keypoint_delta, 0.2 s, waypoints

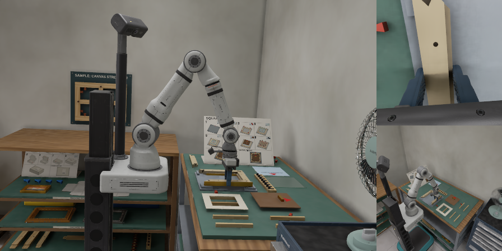R 213 518 1604, 1 100 0, -8 0 100, 35. Base. Camera 567, 1 16 99, 100 -5 0

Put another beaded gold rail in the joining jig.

R500511500499500514501500486 B500500500
